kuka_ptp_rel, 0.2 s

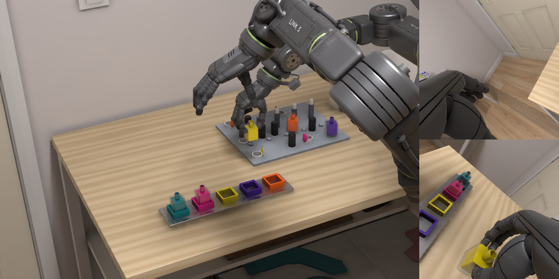R joints 85 60 -90 109 77 -50 14, 528 -192 130, 0 0 -100, 78 62 0, 27, tips 13 19 104, 20 57 105, 6 58 105, -8 35 47, -19 35 43. L joints 166 45 -131 117 104 -81 78, 433 216 412, 0 0 -100, -93 -38 0, 81, tips 13 10 103, 18 -89 104, 3 -90 105, -11 -90 102, -24 -88 86. Torso joints 686. Base. Camera 34 1256 993, 33 -80 -51, -93 -36 -4

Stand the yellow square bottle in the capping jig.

R: PTP_REL {A1 -0.33, A2 -7.10, A3 0.30, A4 -1.22, A5 -3.43, A6 -1.11, A7 4.33}
R: GRIP(12.0)
L: PTP_REL {A1 -0.01, A2 0.05, A3 -0.05, A4 0.17, A5 -0.09, A6 0.07, A7 0.13}
SET_torso({t1 0.9})
